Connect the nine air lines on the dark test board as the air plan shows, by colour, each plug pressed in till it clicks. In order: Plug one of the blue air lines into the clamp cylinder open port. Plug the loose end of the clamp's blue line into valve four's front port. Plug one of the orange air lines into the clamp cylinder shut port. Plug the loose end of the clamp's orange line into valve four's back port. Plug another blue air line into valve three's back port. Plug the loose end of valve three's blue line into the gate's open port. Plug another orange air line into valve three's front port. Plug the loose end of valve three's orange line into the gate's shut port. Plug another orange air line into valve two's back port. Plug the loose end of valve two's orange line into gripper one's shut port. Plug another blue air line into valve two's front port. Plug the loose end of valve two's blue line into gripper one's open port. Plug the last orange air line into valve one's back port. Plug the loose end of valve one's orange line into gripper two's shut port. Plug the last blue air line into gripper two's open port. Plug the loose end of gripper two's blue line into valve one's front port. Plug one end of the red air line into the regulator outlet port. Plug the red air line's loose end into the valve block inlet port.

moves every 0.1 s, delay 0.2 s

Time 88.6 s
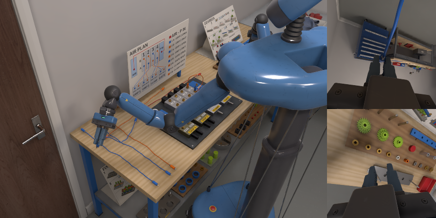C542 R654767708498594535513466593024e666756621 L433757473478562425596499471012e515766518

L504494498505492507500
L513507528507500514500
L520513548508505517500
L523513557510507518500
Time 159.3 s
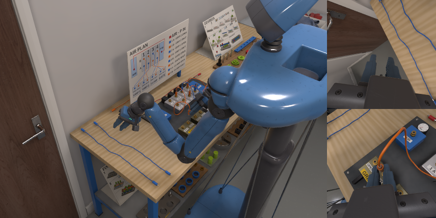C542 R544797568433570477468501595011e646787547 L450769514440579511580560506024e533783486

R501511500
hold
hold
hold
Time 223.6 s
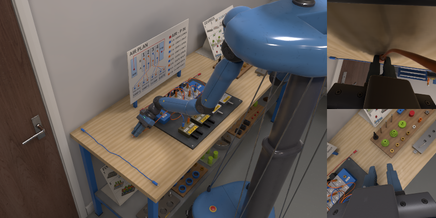C542 R629736667492582556598498518024e660744584 L466822551439564454560500420011e556749533

L500488501501499500500
L502472504503498501500
L509458511508495505500
L519451517515490508500
L529450522524485510500
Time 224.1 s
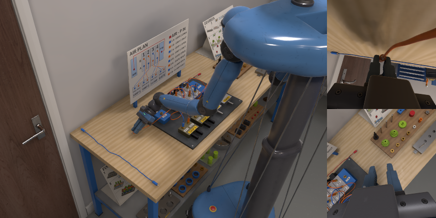C542 R628736667492582556598498518024e660744584 L466814553439565455562504422011e559750531

L536452525531482511500
L542456527535481510500
L546460528537481508500
L550465528537482504500
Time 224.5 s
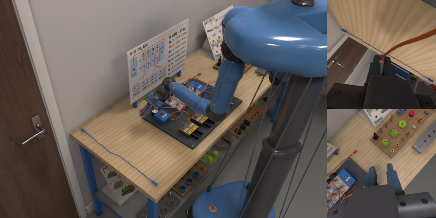C542 R628736667492582556598498518024e660744584 L480793563438571468574541446011e569752524

L554469528536484500500
L559474528535487497500
L562479528534489494500
L565484527531491490500
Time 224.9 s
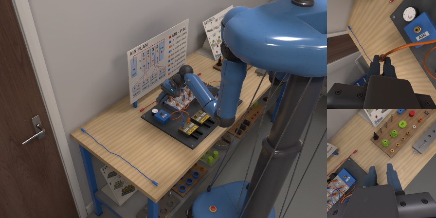C542 R628736667492582556598498518024e660744584 L502778575439579494579561495011e578752514

L566488525529493487500
L568493521527494485500
L570496517524494483500
L569498511523492482500
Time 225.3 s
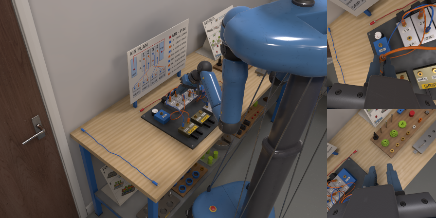C542 R628736667492582556598498518024e660744584 L531771586450583524585542530011e580751501

L563504507522490483500
L545522505518490489500
L525540504514492494500
L512548503508495497500
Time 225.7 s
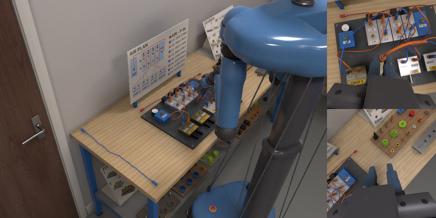C542 R628736667492582556598498518024e660744584 L558772590465581546586509550011e574747487

L505548501503498499500
L502543499
L501536497
L501528497
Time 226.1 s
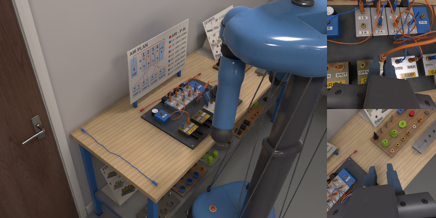C542 R628736667492582556598498518024e660744584 L563792591464578552583501556011e568745482

L501521498501500499500
L500511499
hold
L500500500
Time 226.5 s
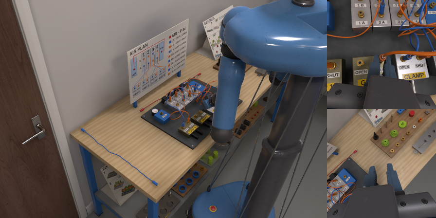C542 R628736667492582556598498518024e660744584 L563804590465578552583500556011e568745482

hold
L501501500
L500504499499501500500
L500507499
L500508499
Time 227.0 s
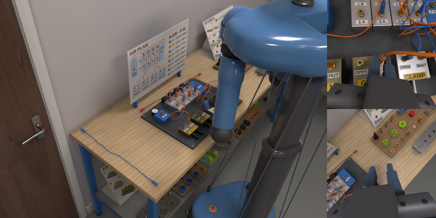C542 R628736667492582556598498518024e660744584 L563804590465578552583500556011e568745482

L500508499
L500507500
L500506500
L501505499
